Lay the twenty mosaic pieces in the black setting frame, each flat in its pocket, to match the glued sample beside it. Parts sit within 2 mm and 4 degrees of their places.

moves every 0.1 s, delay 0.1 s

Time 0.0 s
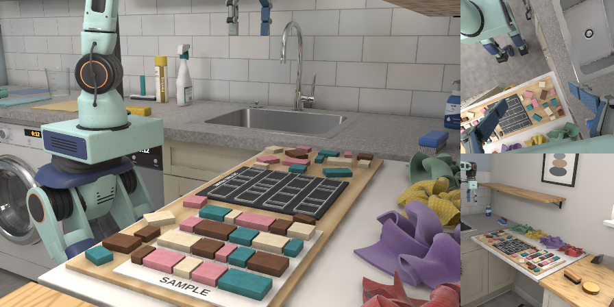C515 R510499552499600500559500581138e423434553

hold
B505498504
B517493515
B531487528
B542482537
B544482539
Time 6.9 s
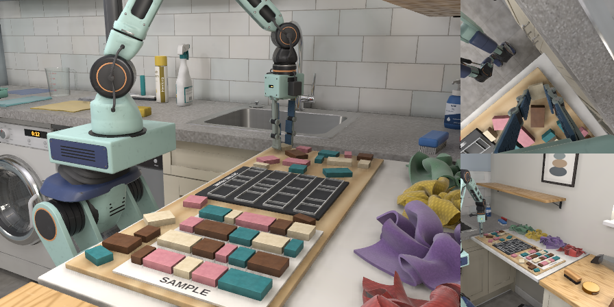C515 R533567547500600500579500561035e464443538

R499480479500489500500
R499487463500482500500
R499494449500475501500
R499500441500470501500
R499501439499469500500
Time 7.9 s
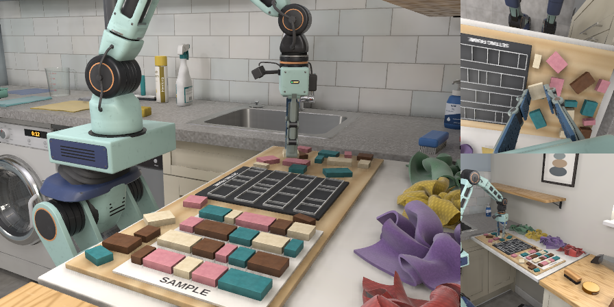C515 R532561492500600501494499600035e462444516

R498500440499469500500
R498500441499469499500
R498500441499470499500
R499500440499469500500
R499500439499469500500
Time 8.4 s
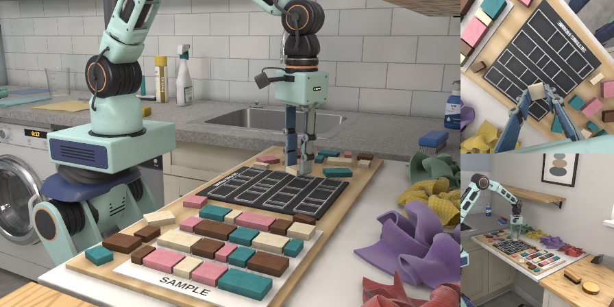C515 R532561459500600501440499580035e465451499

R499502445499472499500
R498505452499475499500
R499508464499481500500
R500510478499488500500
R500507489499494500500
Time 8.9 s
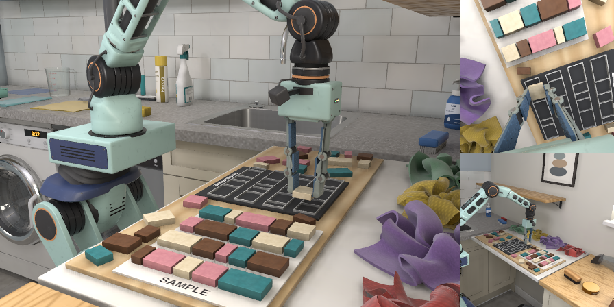C515 R531564436500600501413499549035e466460484

R500503496
hold
hold
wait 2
R502500502500499500500
R503502503
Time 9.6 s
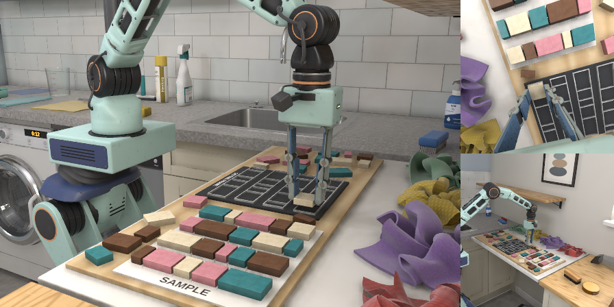C515 R531565435500600500412500548035e466461484

R503505502
R501508501
R500508500
R499507500
hold
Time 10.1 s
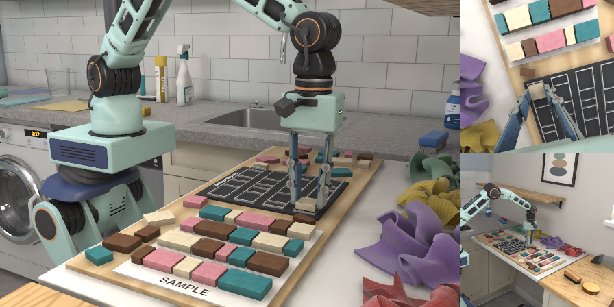C515 R532568436500600500412500547035e467462483

hold
hold
R500501500500500500512
hold
hold
hold
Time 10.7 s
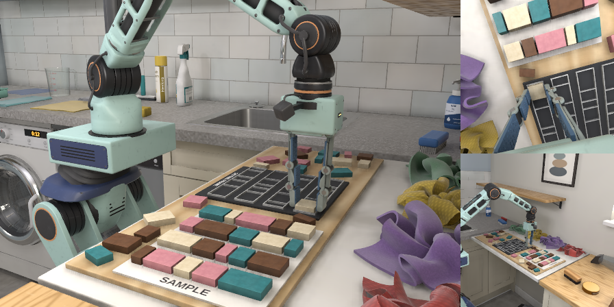C515 R532569436500600500412500547047e467462483

hold
hold
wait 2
R500491500
R500483498500501500500
R497482490500507500500
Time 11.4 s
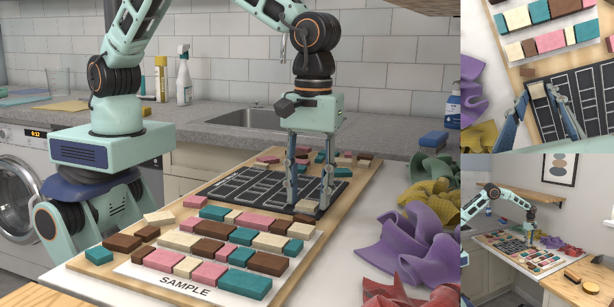C515 R532565436500600500412500548047e467461484

R493488482500513500500
R491498476500518500500
R491505475500519500500
R493509481500514500500
R496509489500508500500
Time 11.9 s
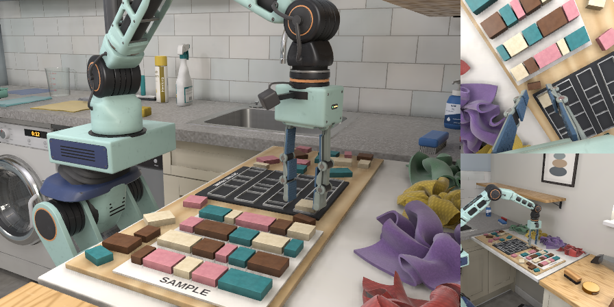C515 R528565424500600500430500572047e467464480

R498506495499504500500
hold
hold
hold
hold
R502503502
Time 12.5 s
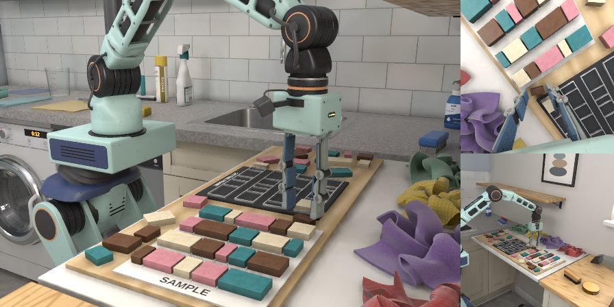C515 R528566423500600500432500573047e467465480

R504506503
R504507502
R501505500
R500504500
R500504500
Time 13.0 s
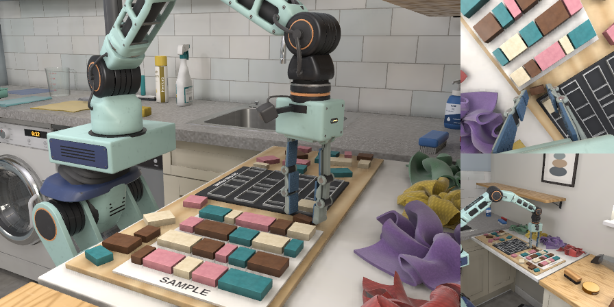C515 R529569424500600500432500573047e468466479

R500503500
hold
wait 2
R500500500500500500483
hold
hold
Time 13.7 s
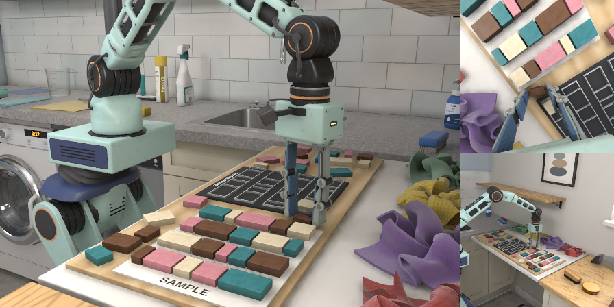C515 R529570424500600500432500573045e468466479

hold
hold
hold
R500494500500500500493
R500484500500500500504
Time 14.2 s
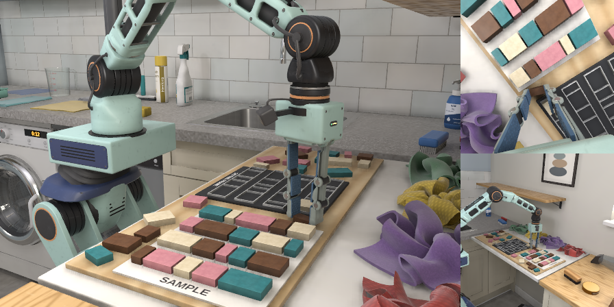C515 R529570424500600500432500573035e468466480

R499478508500499500500
R496479521501497500500
R492486537501495500500
R489494550500494500500
R488499558500493500500
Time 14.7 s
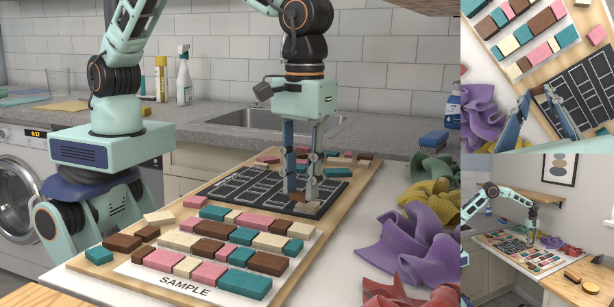C515 R525560438501600500427501569035e462455489

R488500561501492501500
R487500560501492501500
R487500561501492501500
R487499561501492501500
R488500559501492501500
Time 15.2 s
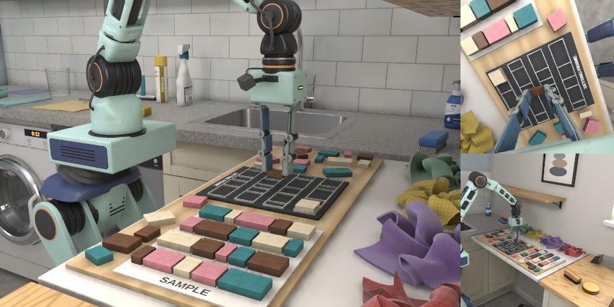C515 R518560472500600499418501557035e453442507

R489502555501493500500
R490505548501494500500
R492508537501495501500
R496509522501497501500
R498508510
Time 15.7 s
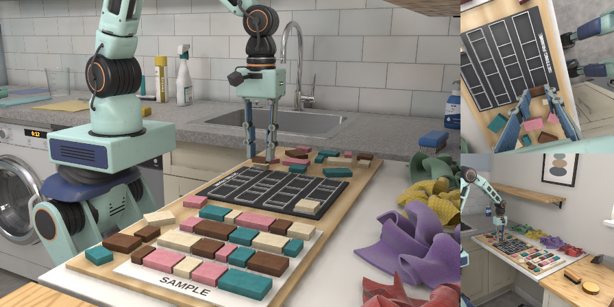C515 R513563494500600499412500548035e448438516

R499504504
hold
hold
hold
hold
R500504499
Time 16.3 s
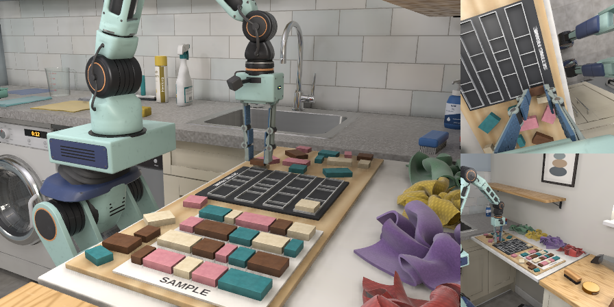C515 R513564496500600500412500548035e448438516

R500508499500499500500
R500509500
R500508500
hold
R500504500
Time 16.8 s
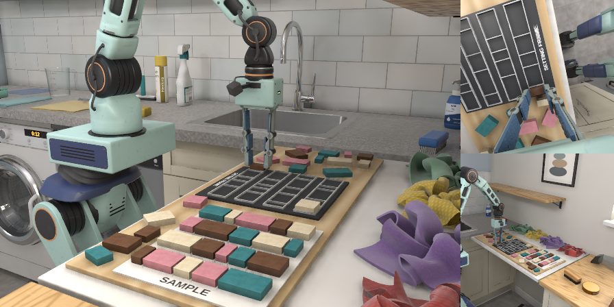C515 R513568495500600500412500547035e450439514

hold
hold
R500501500500500500512
hold
hold
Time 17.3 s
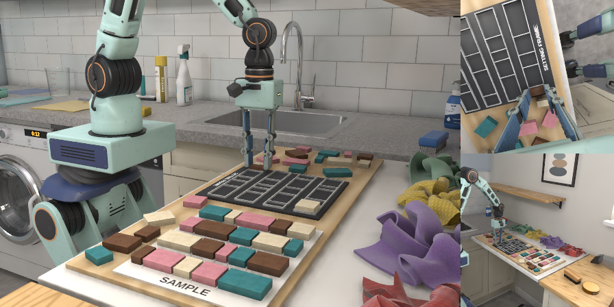C515 R513568495499600500412500547042e450439514

hold
hold
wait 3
R501491500
R501484502
R503488513500503500500
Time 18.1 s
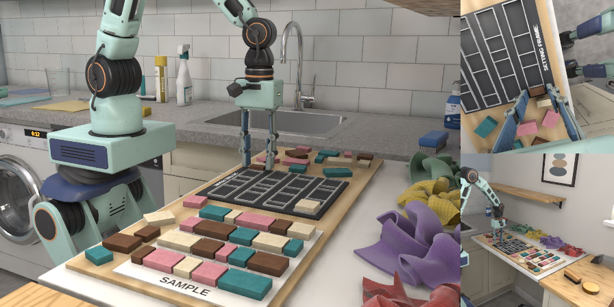C515 R513566495500600500412500547047e449438516

R506497523500505500500
R506505522500504500500
R504508514500503500500
R502506506
R501502502
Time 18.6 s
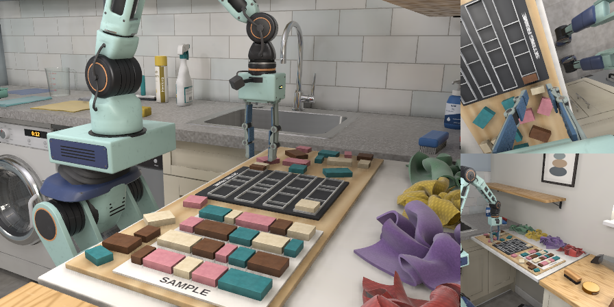C515 R515566504500600500415500553047e450439518

hold
hold
hold
R500505501
R500509501
R500510501
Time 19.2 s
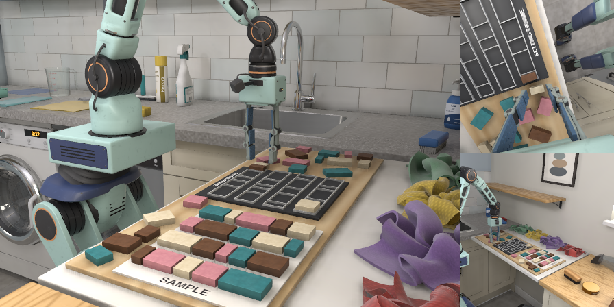C515 R516568505500600500415500553047e451439517

R500508500
R500504500500500499500
R500501500
hold
hold
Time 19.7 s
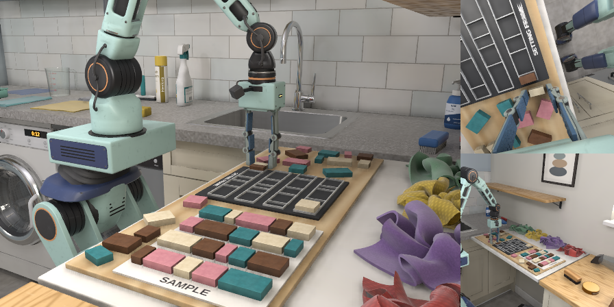C515 R516570505500600500415500553047e452439517

R500500500500500500483
hold
hold
hold
hold
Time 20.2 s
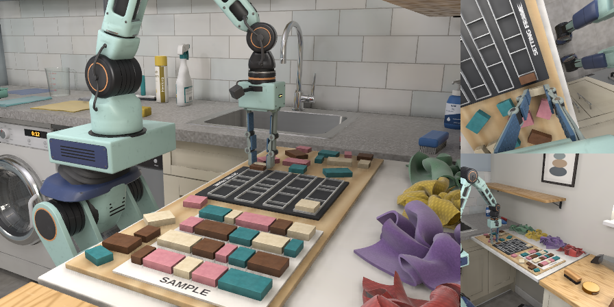C515 R516570505500600500415500553035e452439517

R501500500500500500493
R501494500500500500504
R500483500
R503478495
R510480485
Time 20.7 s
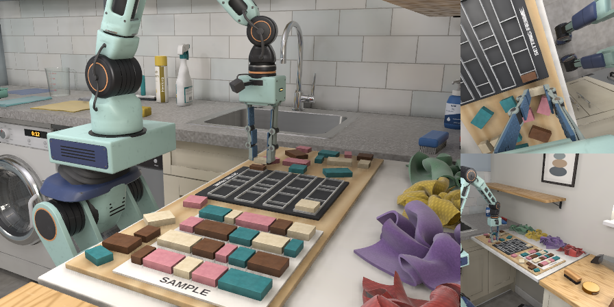C515 R516564504501600500415501553035e449438518

R520487473500499501500
R526495463500498501500
R530500458500498500500
R531501456500498499500
R531500456
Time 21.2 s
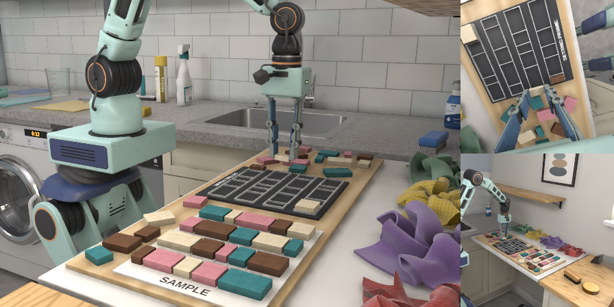C515 R532561482499600501413499550035e459445507

R531500457499498499500
R529502459
R525506465499499499500e522521483
R519508474499499499500e518518488
R512509485
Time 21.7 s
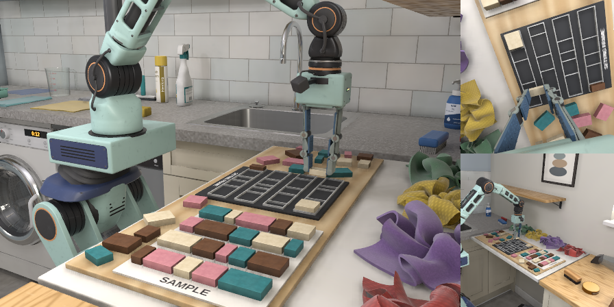C515 R545563465500600501412499548035e471456496

R506507492
R502503497
hold
R500500500500499500500
hold
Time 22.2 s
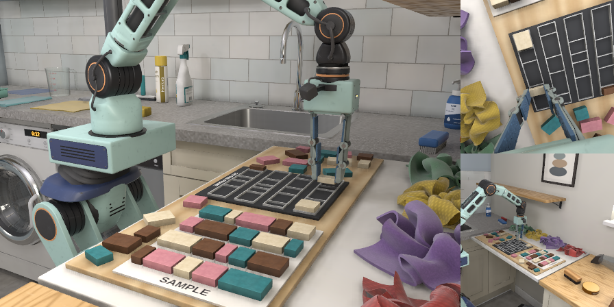C515 R546565462500600500412500547035e473458495

hold
R501505501
R501509502
R501510501500499500500
R500507500
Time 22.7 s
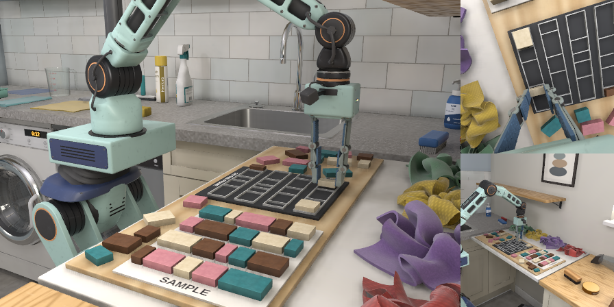C515 R547568463500600500411500546035e474459495

R500504500500500500500
hold
hold
R500500500500500500512
hold
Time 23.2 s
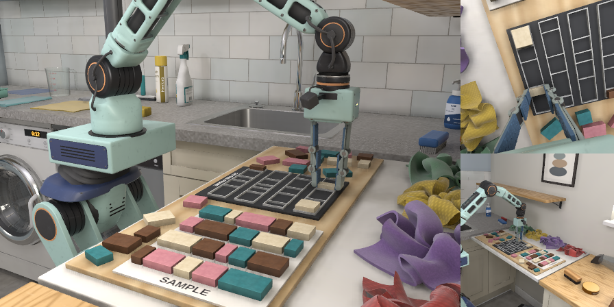C515 R547569463500600500412500547036e474460494

hold
hold
hold
hold
R500491500
R501483502500501500500
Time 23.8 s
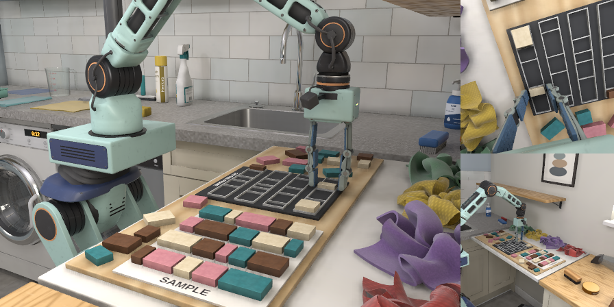C515 R547566463500600500412500547047e474459495

R506483513500507500500
R511489527500515500500
R518495541500524500500
R522498550500530500500
R523500554500532500500
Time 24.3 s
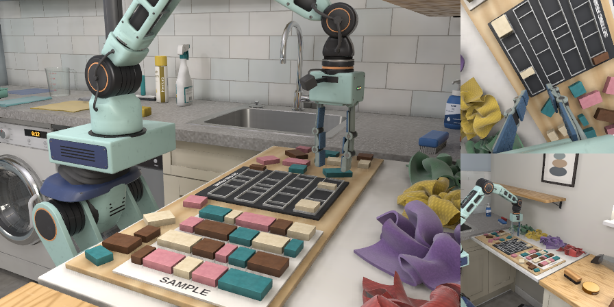C515 R554562479500600500432500574047e477457504

R523500555501533500500
R523500554501532500500
R524500554500532500500
R523500555500532500500
R523501554501532499500
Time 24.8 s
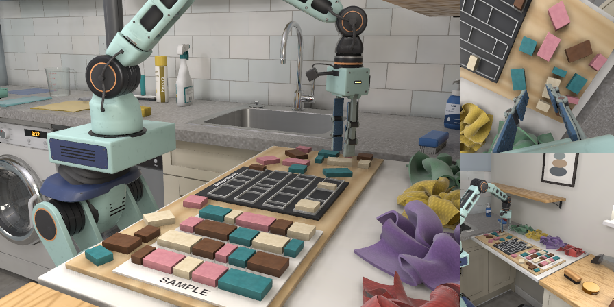C515 R568562513500600500493500600047e485459521

R520504547501529499500
R517507540500524500500
R512509527500516500500
R507509515500509499500
R502505505501504499500
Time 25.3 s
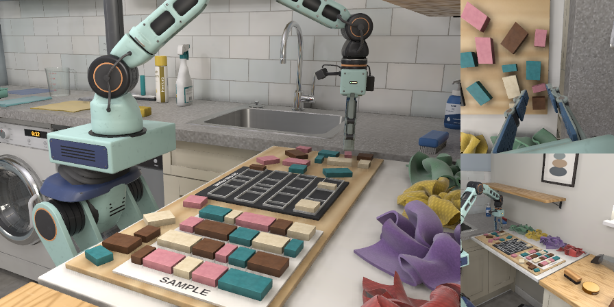C515 R574566528500600499526501597047e492465531

R500502502
R500500500500500500500
hold
hold
hold
R500505500500499500500
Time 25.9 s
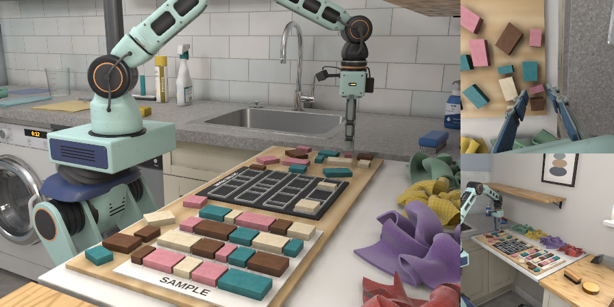C515 R574566529500600500526500596047e492465531

R500509500500498500500
R500510500
R500508500
R500504500
hold
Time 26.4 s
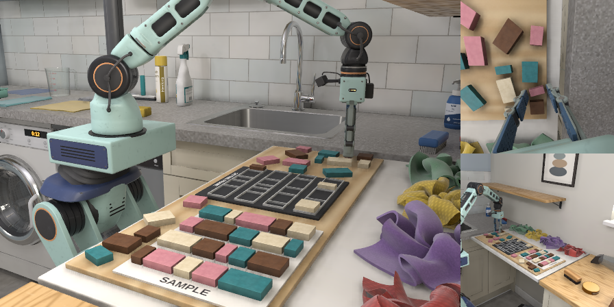C515 R574570529500600500525500597047e493466531

hold
R500500500500500500483
hold
hold
hold
hold
